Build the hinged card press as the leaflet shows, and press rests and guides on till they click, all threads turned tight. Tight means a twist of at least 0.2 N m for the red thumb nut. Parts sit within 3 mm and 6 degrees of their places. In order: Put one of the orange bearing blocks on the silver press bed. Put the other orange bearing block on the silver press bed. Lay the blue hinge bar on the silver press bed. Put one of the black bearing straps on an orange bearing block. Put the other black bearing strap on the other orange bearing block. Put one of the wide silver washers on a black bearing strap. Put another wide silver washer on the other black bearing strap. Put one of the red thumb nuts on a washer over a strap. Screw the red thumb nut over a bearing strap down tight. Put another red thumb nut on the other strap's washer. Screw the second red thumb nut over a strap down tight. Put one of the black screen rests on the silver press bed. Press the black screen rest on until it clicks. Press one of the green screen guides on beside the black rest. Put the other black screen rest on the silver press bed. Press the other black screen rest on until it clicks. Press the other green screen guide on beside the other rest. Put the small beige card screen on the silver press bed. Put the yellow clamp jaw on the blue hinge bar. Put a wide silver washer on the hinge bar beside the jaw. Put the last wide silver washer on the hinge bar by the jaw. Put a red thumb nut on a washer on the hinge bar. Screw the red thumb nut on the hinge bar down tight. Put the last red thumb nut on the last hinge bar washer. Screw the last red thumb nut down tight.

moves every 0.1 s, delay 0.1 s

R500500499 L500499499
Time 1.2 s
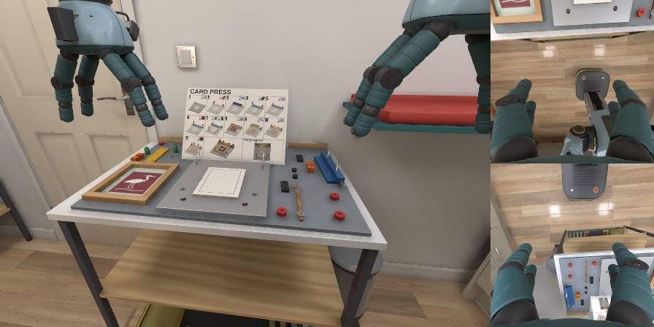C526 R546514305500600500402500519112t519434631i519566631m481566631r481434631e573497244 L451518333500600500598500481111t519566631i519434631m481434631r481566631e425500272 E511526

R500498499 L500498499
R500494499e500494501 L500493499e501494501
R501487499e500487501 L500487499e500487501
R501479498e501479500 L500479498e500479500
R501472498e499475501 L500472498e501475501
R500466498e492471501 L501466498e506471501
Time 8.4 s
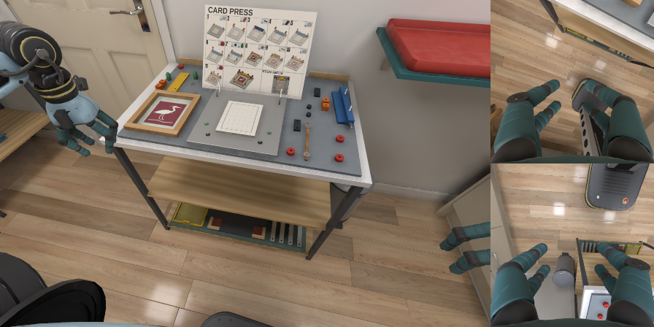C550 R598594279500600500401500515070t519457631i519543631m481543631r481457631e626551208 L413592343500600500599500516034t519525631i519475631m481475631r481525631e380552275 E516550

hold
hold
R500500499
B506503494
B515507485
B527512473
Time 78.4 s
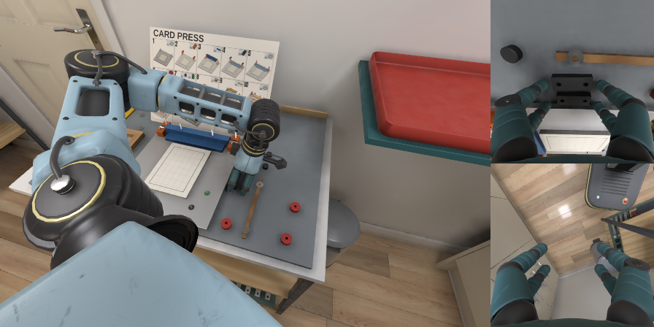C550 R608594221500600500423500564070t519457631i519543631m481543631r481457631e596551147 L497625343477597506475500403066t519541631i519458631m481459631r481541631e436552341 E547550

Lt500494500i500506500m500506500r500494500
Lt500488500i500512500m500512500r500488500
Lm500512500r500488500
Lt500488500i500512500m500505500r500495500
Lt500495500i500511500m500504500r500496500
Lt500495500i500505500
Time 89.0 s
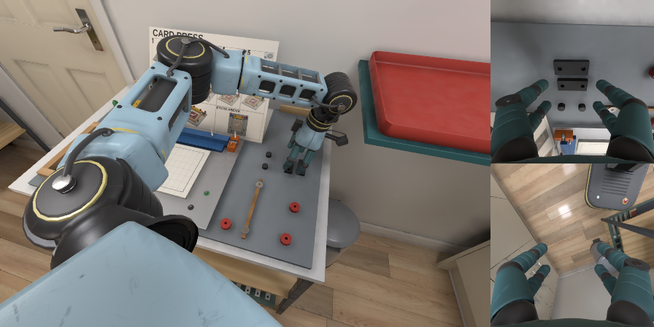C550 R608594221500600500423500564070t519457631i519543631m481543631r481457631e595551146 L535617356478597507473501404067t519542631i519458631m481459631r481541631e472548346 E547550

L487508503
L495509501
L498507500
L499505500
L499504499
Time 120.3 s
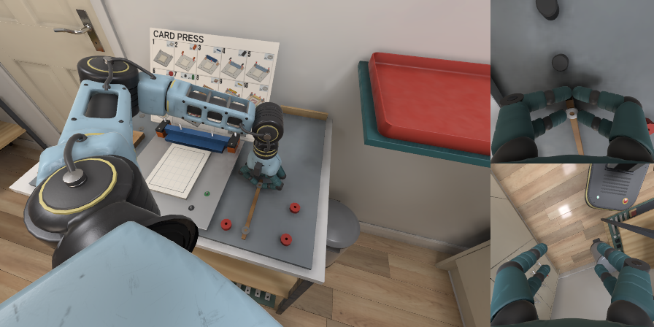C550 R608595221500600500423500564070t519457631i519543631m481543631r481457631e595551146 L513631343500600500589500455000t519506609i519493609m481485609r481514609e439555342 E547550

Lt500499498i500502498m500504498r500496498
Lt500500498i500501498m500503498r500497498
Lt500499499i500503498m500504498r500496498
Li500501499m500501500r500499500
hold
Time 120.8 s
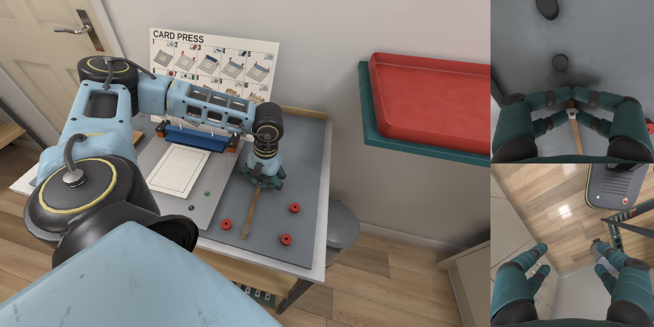C550 R608595221500600500423500564070t519457631i519543631m481543631r481457631e596551146 L513631343500600500589500455000t519507608i519493608m481487608r481512608e439555342 E547550

hold
L499495500
L499489501500499500500
L495480507500496500500m500501500r500499500
L491473516500491500500t500499500
L483470531500484500500
L476471545500477500500
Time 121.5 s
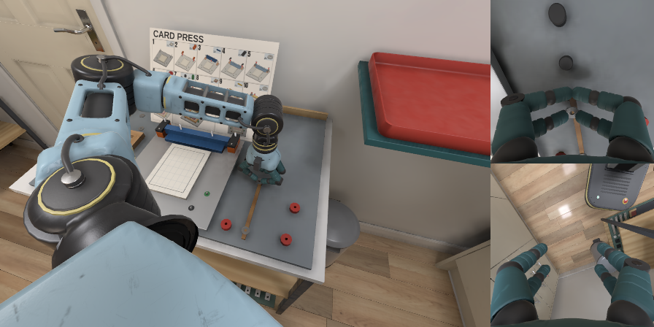C550 R608595221500600500423500564070t519457631i519543631m481543631r481457631e595551146 L511626344500600500591500458000t519507608i519493608m481487608r481512608e437554341 E547550

L470474555500473500500i500502499m500502499r500498499
L468477559500470500500
L467479561501469500500
L467482560501469500500
L470486554501472500500
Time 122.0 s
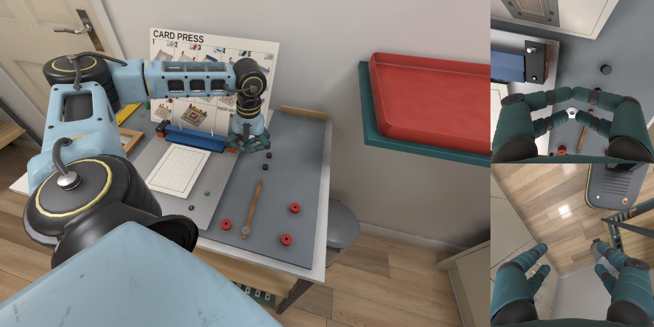C550 R608595221500600500423500564070t519457631i519543631m481543631r481457631e596551146 L501616365501600500600499492000t519506608i519493608m481488608r481512608e430552338 E547550

L475492546501476501500
L483499531501484501500
L490506518501490501500
L495509508
Re500499502 L498508502e502497501
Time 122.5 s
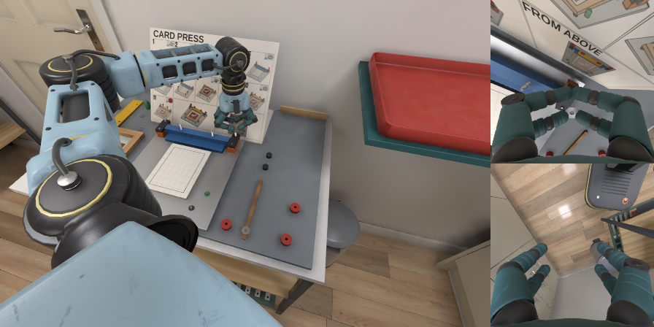C550 R608595221500600500423500564070t519457631i519543631m481543631r481457631e596551146 L492613382500600500598500522000t519506608i519493608m481488608r481512608e430552337 E547550

L499506500
hold
hold
hold
L500500499
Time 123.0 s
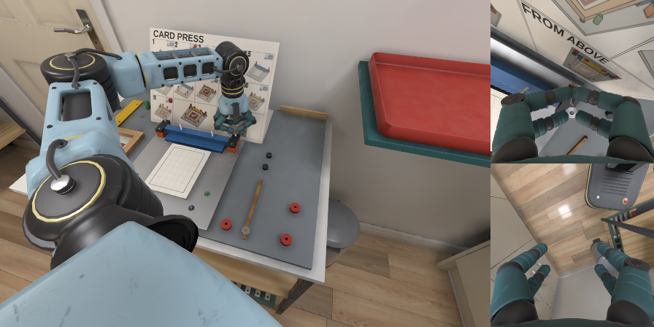C550 R608595221500600500423500564070t519457631i519543631m481543631r481457631e596551146 L492616382500600501597500523000t519506608i519493608m481488608r481512608e430551338 E547550

hold
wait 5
L499500502
L499500504499500500500
L499501505
L499502504
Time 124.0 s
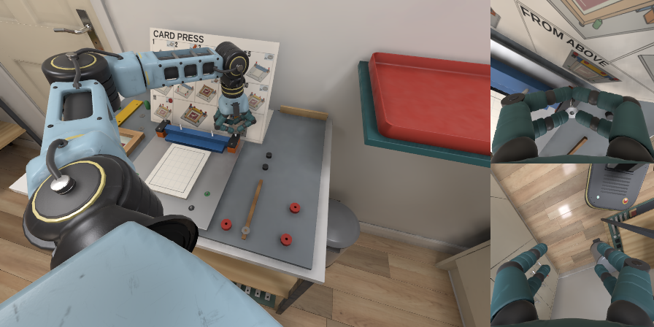C550 R608595221500600500423500564070t519457631i519543631m481543631r481457631e596551146 L492616383500600500597500524000t519506608i519493608m481488608r481512608e431551338 E547550

L499503503
L499505501
L499507500
L499509499
L499510499
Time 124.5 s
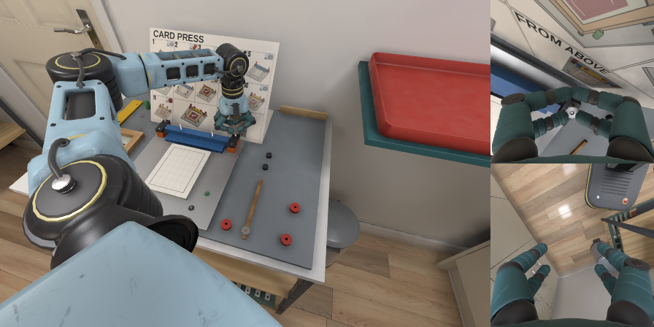C550 R608595221500600500423500564070t519457631i519543631m481543631r481457631e596551146 L492618384500600500597500523000t519506608i519493608m481488608r481512608e431551338 E547550

L499509499
L499506499
hold
L500501499
hold
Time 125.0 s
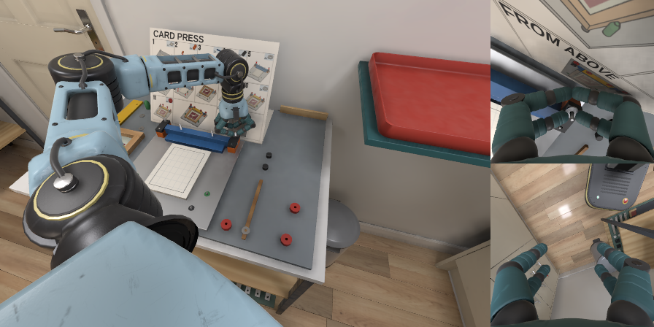C550 R608595221500600500423500564070t519457631i519543631m481543631r481457631e596551146 L492621384500600500597500523000t519506608i519493608m481488608r481512608e432552339 E547550

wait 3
L500500499
hold
hold
Lt500501500i500500499m500501500r500499500
Lt500506500i500495500m500497500r500503500
Lt500511501i500489501m500494501r500507501
Lt500512501i500488502m500493501r500508501
Lt500508500i500491501m500494501r500507501
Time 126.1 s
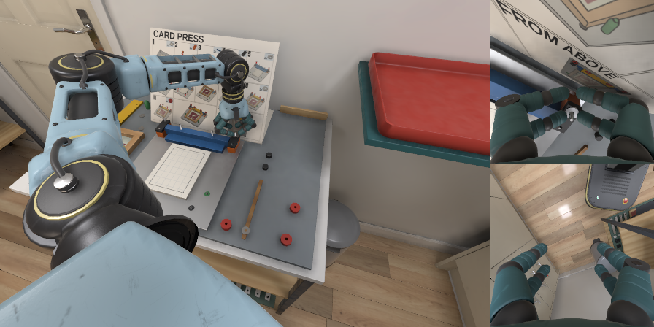C550 R608595221500600500423500564070t519457631i519543631m481543631r481457631e596551146 L492621384500600500597500523011t519514609i519487609m481485608r481515608e432552339 E547550

Lm500495501r500505501
Lm500495501
Lr500501500
Lr500499500
Lm500499501
Lm500501500
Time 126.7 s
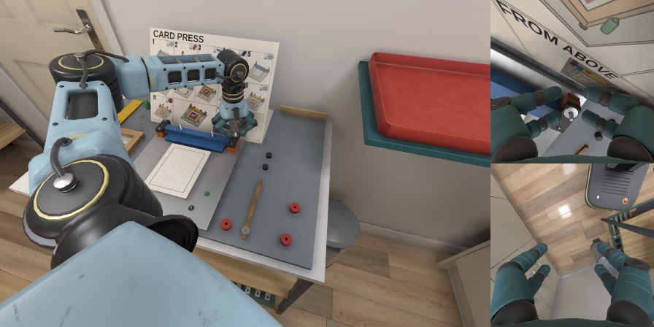C550 R608595221500600500423500564070t519457631i519543631m481543631r481457631e596551146 L492621384500600500597500523023t519520609i519480609m481478609r481521609e432552339 E547550

Lm500502500
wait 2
L499493499500498500500t500503500i500497500m500498500r500503500
L498485500500494500500
L495477500500481500500
L491472500500466500500
L487472501500451500500
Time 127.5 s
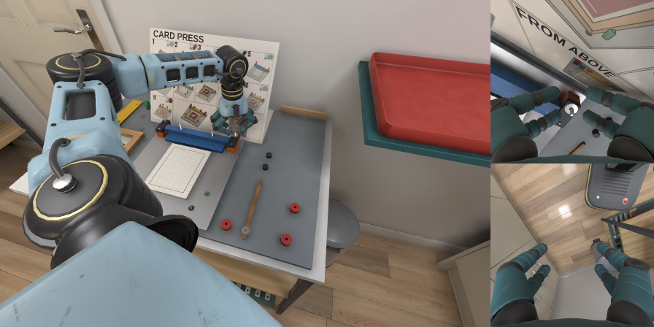C550 R608595221500600500423500564070t519457631i519543631m481543631r481457631e596551146 L491618384500600500595500530029t519523609i519478609m481478610r481522609e431552338 E547550

L484474501500442500500
L483476501500437500500
L483478501500435500500
L483481501500436500500
L484483501500441500500
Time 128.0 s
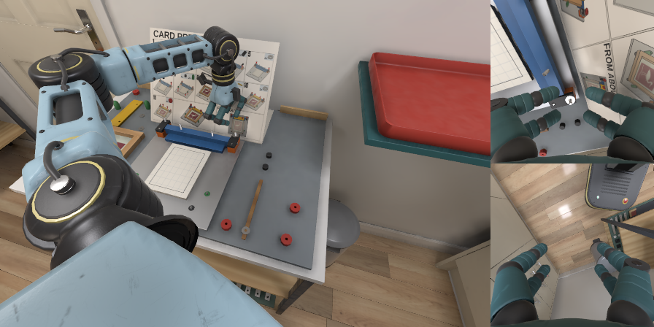C550 R608595221500600500423500564070t519457631i519543631m481543631r481457631e596551146 L486608385500600500550500587029t519523609i519477609m481477610r481523609e427551336 E547550

L486487501500451500500
L490490501500463500500
L494494500500477500500
hold
hold
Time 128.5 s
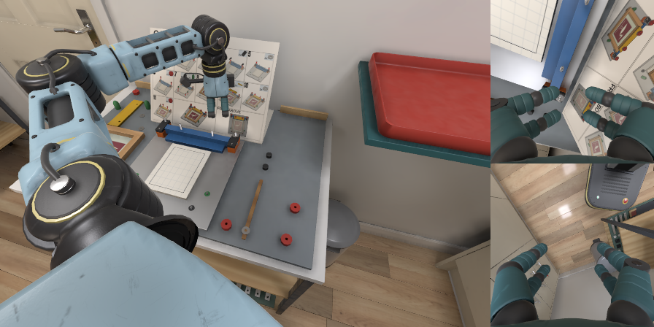C550 R608595221500600500423500564070t519457631i519543631m481543631r481457631e596551146 L481603386501600500488500599029t519523609i519477609m481477610r481523609e424551334 E547550

hold
hold
hold
B499502500
B494510500
B488521500
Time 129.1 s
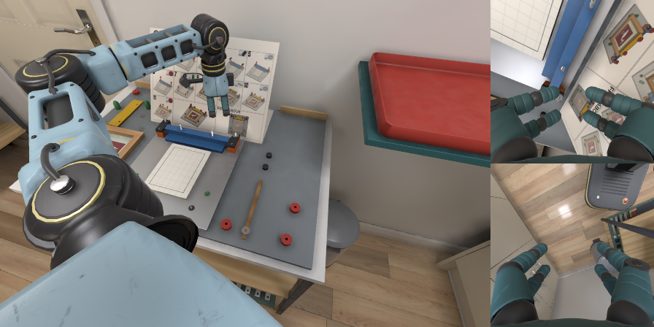C550 R608595221500600500423500564070t519457631i519543631m481543631r481457631e595551146 L481602386500600500484500599029t519523609i519477609m481477610r481523609e424551334 E547550

B481532500
B476541500
B471549501
B469554501
B467556500
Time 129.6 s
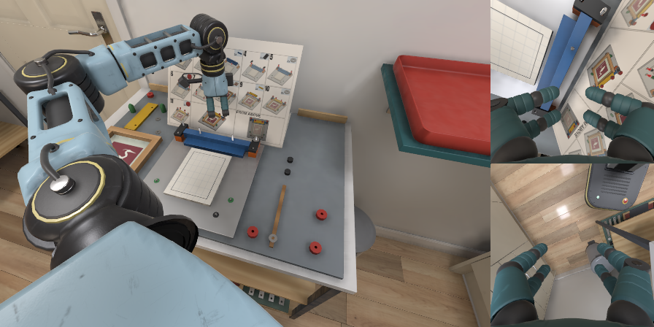C550 R607595221500600500423500564070t519457631i519543631m481543631r481457631e595551146 L480602386500600500484500599029t519523609i519477609m481477610r481523609e423551334 E547550

B467556500
B468555500
B471551501
B474544501
B479536501
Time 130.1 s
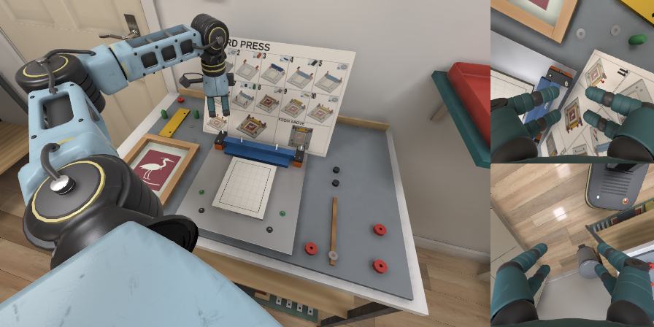C550 R608595221500600500423500564070t519457631i519543631m481543631r481457631e596551146 L481603386501600500484500599029t519523609i519477609m481477610r481523609e425551334 E547550

L502498497500500501500 B485526500
B491516500
hold
hold
hold
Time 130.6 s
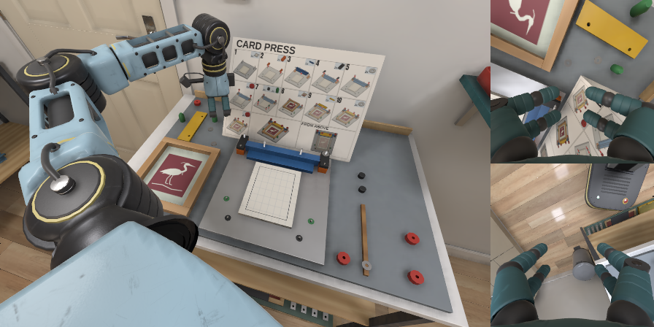C550 R609595221500600500423500564070t519457631i519543631m481543631r481457631e597551146 L481602385500600500484500599029t519523609i519477609m481477610r481523609e425551334 E547550

hold
hold
hold
hold
hold
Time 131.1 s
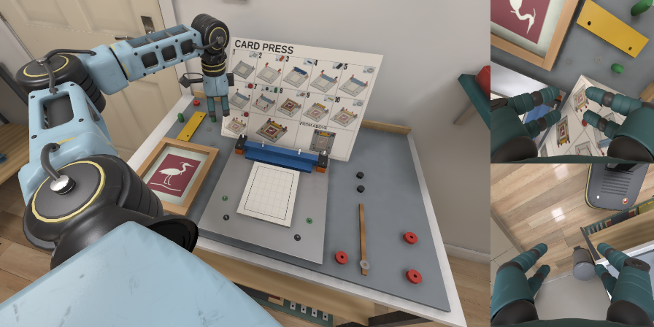C550 R608595221500600500423500564070t519457631i519543631m481543631r481457631e596551146 L481602386500600500484500599029t519523609i519477609m481477610r481523609e424551334 E547550

L498507499500489500500
L494517500500477500500
L490531500500459500500
L487542501500448500500
L487548501500447500500
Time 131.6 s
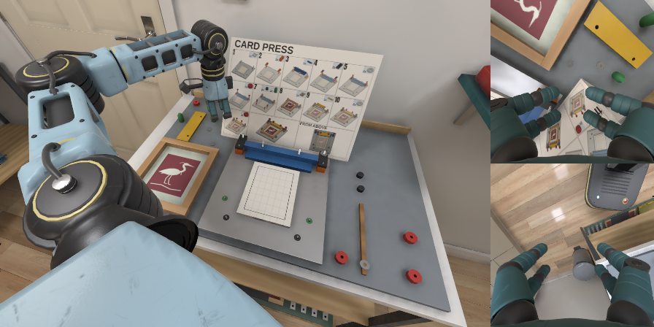C550 R608595221500600500423500564070t519457631i519543631m481543631r481457631e596551146 L479607386500600500465500594029t519523609i519477609m481477610r481523609e423551334 E547550

L489548500500455500500
L492539500501470500500
L495529499501483500500
L498518499
L499511499
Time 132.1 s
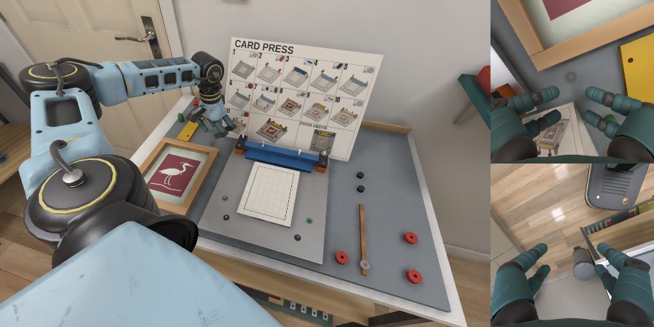C550 R608595221500600500423500564070t519457631i519543631m481543631r481457631e596551146 L476625386500600500420500560029t519523609i519477609m481477610r481523609e423553333 E547550

L500506499
L500504499
hold
hold
hold
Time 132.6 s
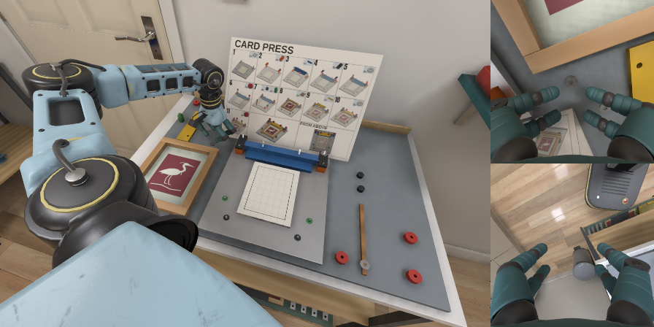C550 R608595221500600500423500564070t519457631i519543631m481543631r481457631e596551146 L476627386500600500420500560029t519523609i519477609m481477610r481523609e423554333 E547550

hold
L500506498
L501512497
L501515497
L500514498
hold
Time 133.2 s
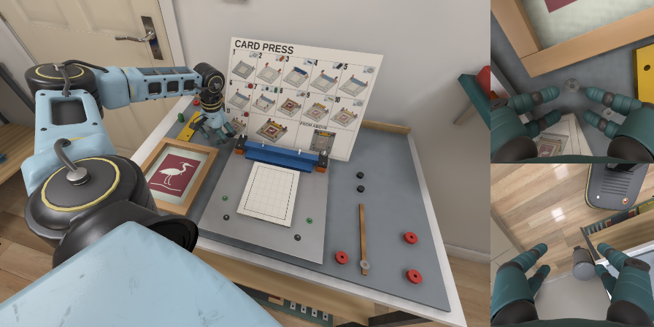C550 R608595221500600500423500564070t519457631i519543631m481543631r481457631e596551146 L476630386500600500420500560029t519523609i519477609m481477610r481523609e424554334 E547550

hold
hold
Lm500499500
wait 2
Lt500495500i500505500m500505500r500495500
hold
Lt500495500r500495500
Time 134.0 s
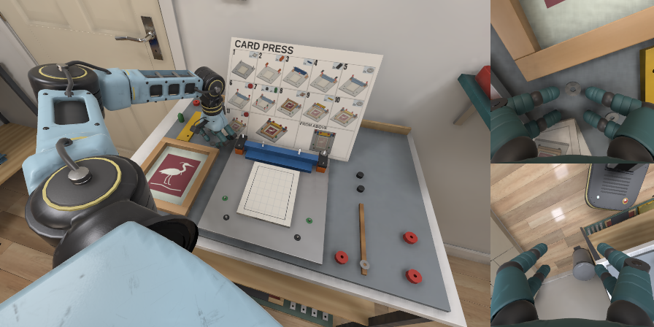C550 R608595221500600500423500564070t519457631i519543631m481543631r481457631e596551146 L476632386500600500420500560028t519522609i519478609m481478609r481522609e424554334 E547550

Lt500495500i500505500m500505500r500495500
Lt500495500i500505500m500505500r500495500
Lt500495500r500495500
Lt500495500i500505500m500505500r500495500
L500500499t500495500i500504500m500505500r500495500
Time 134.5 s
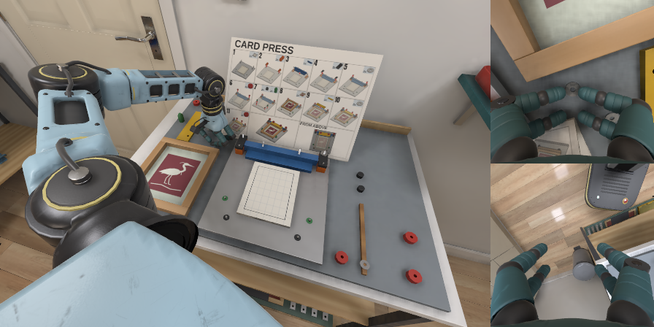C550 R608595221500600500423500564070t519457631i519543631m481543631r481457631e596551146 L476632386500600500420500560011t519513609i519486609m481486609r481514609e424554334 E547550

Lt500495500i500504500r500495500
L500500499t500501500i500499500m500505500r500495500
Lt500501499m500505500r500495500
Lr500495500
Lt500499500i500501500m500499500r500500499
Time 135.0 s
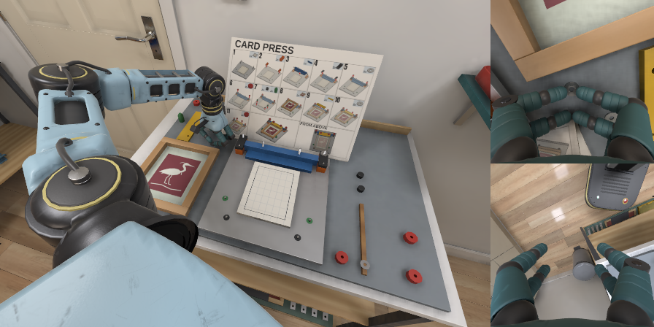C550 R608595221500600500423500564070t519457631i519543631m481543631r481457631e596551146 L476632386500600500420500560009t519512609i519486609m481492609r481508609e424554334 E547550

Lt500497499i500504498m500501498r500499498
Lm500503497r500498497
Li500504498
hold
Lt500497498m500502499r500498499
L499501499
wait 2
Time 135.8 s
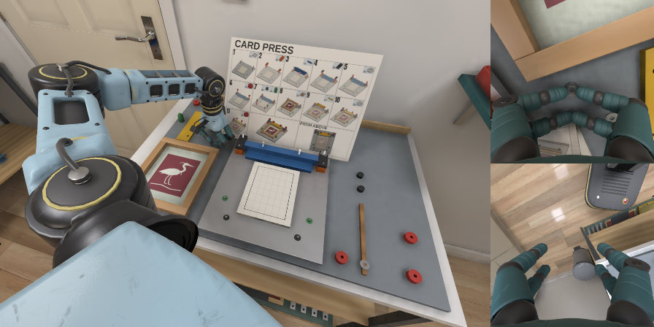C550 R608595221500600500423500564070t519457631i519543631m481543631r481457631e596551146 L476632386500600500420500560009t519512609i519487609m481493608r481506608e424554334 E547550

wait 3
L500496499
L501490499
L505480499
L512471499500498500500
L526465498500495500500
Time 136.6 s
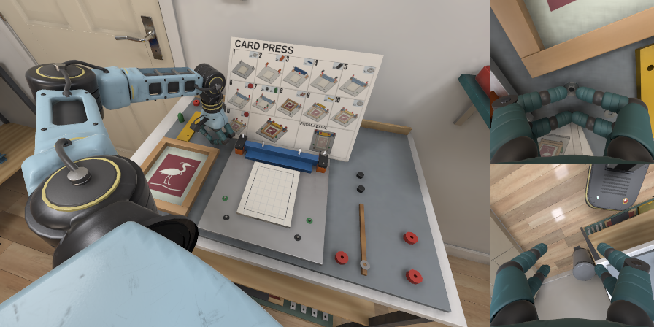C550 R608595221500600500423500564070t519457631i519543631m481543631r481457631e596551146 L477629385500600500420500560008t519511608i519487609m481493608r481506608e424554334 E547550

L539462497500493500500
L549463497500491500500
L554466497500490500500
L550474497500490500500
L542483497500492500500
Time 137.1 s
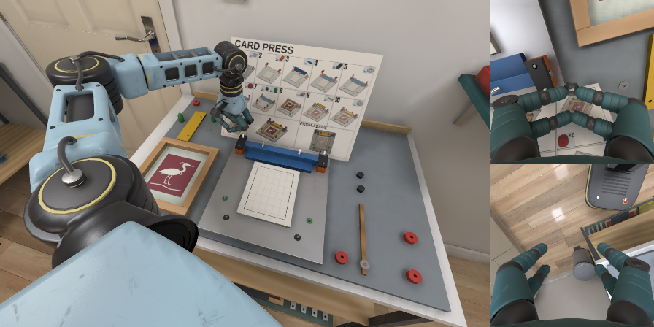C550 R608595221500600500423500564070t519457631i519543631m481543631r481457631e596551146 L493615385500600500414500551008t519511608i519487609m481493608r481506608e431553338 E547550

L527494497
L514503498500497499500
L505507499
L501507499
L500505499
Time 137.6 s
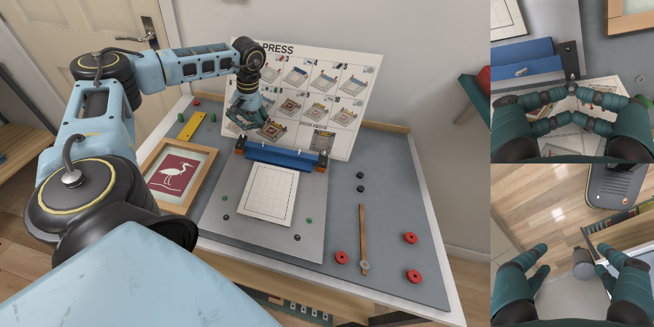C550 R608595221500600500423500564070t519457631i519543631m481543631r481457631e595551146 L502614384500600500411500545008t519511608i519487609m481493608r481506608e438553342 E547550

L500503499
hold
hold
hold
L498500498
L497500496499500499500
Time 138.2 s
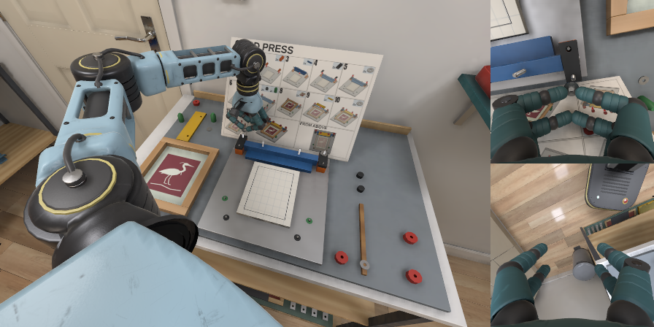C550 R608595221500600500423500564070t519457631i519543631m481543631r481457631e596551146 L502615384500600500411500545008t519511608i519487609m481493608r481506608e438553342 E547550

L496501495499500498500
L495501494
L496502495499500498500
L497503495
L498504497
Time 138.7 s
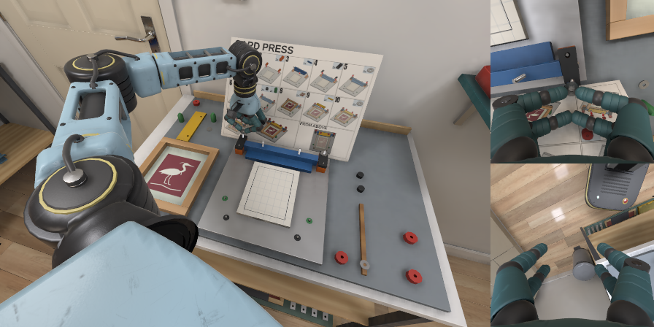C550 R608595221500600500423500564070t519457631i519543631m481543631r481457631e596551146 L501616383502600499411502545008t519511608i519487609m481493608r481506608e436553341 E547550

L499505498
L499507499
L499509499
L499510499
L499509499
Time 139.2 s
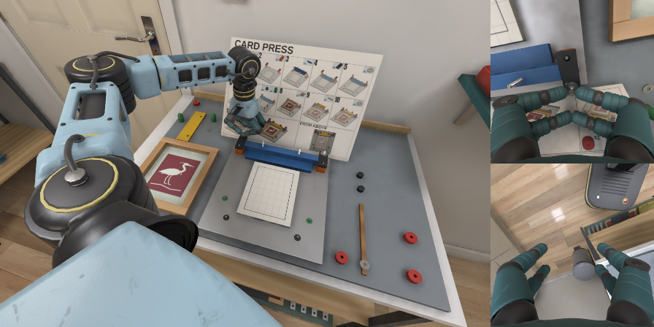C550 R608595221500600500423500564070t519457631i519543631m481543631r481457631e596551146 L500619382502600498411503545008t519511608i519487609m481493608r481506608e436554341 E547550

L500506499
hold
L500501499
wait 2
L499498499t500499500i500502499m500501500r500499500
L499496499t500500501i500500501m500501500r500501500
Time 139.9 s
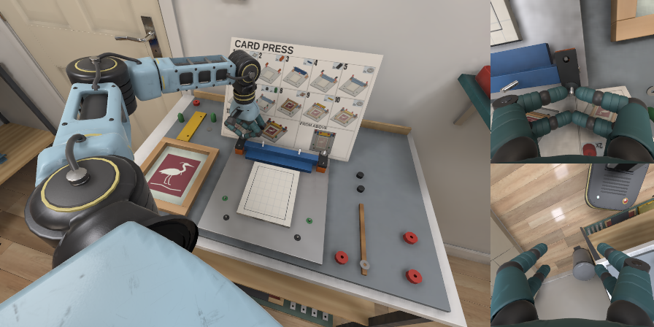C550 R608595221500600500423500564070t519457631i519543631m481543631r481457631e596551146 L501621382503600498411503545008t519511608i519487609m481493608r481506608e436554341 E547550

L499494499t500502500i500498500m500498500r500502500
L500491498t500505500i500495500m500496500r500504500
L503485494t500512500i500489500m500486500r500514500
L507479487t500520508i500478510m500476508r500524508
L513477474t500520511i500480512m500474512r500526512
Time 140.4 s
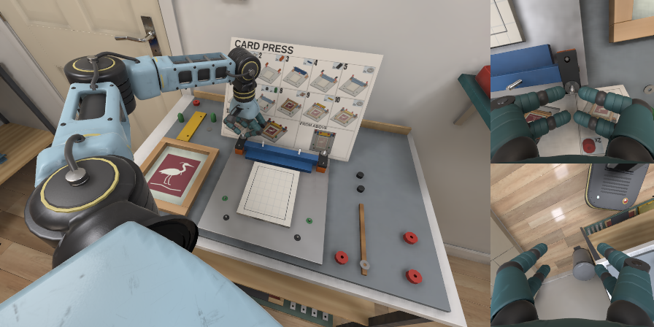C550 R608595221500600500423500564070t519457631i519543631m481543631r481457631e596551146 L501618381503600499411503545023t519520609i519480610m481485609r481515609e436553340 E547550

L519479461t500515509i500486509
L523483453i500493503
L524487452e504495503
L521492459
L516495469m500499500r500501500
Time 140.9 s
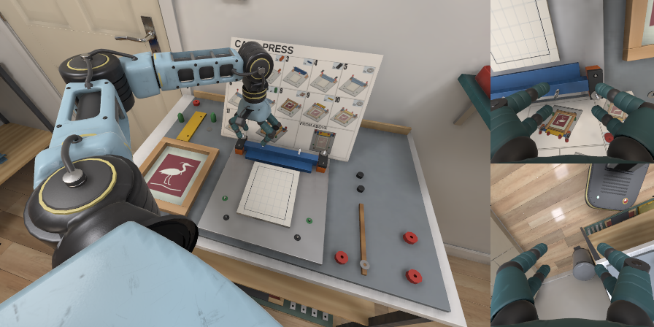C550 R608595221500600500423500564070t519457631i519543631m481543631r481457631e596551146 L508611368503600499411503545059t519538620i519462620m481463620r481537620e435553340 E547550

L509497481
L504498490
hold
hold
hold
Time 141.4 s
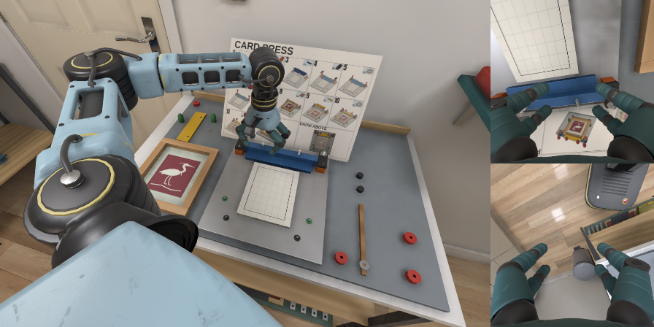C550 R608596221500600500423500564070t519457631i519543631m481543631r481457631e595551146 L512610360502600499411503545060t519538620i519462620m481462620r481538620e437552341 E547550

hold
Lt500504503i500496503m500496503r500504503
Lt500513509i500487509m500486509r500513509
Lt500520511i500480511m500480511r500520511
Lt500520508i500478508m500478508r500523508
Lt500513502i500484503m500484503r500517503
